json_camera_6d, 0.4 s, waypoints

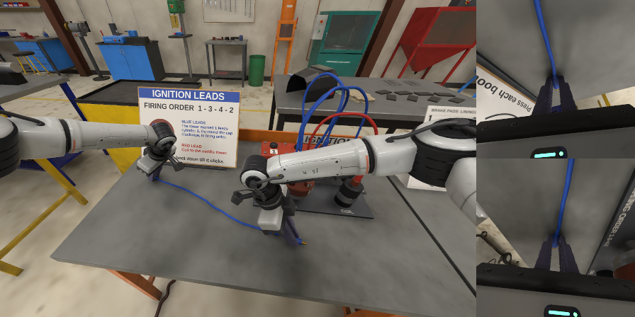R 159 229 483, 47 77 44, 34 -61 71, 14. L -335 70 668, -46 52 72, -40 60 -69, 15. Base. Camera 505, 0 -76 -65
{"right": {"position": [0.159, 0.229, 0.483], "rotation": [-0.816, 0.185, 0.547, 0.339, -0.613, 0.714], "gripper": 0.014}, "left": {"position": [-0.335, 0.070, 0.668], "rotation": [0.793, 0.606, 0.065, -0.400, 0.598, -0.695], "gripper": 0.015}, "base": [0.000, 0.000, 0.000]}

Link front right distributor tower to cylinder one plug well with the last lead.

{"right": {"position": [0.167, 0.173, 0.427], "rotation": [-0.926, -0.139, 0.350, 0.359, -0.608, 0.708], "gripper": 0.000}, "left": {"position": [-0.317, 0.013, 0.612], "rotation": [0.933, 0.310, -0.184, -0.345, 0.616, -0.708], "gripper": 0.000}, "base": [0.000, 0.000, 0.000]}
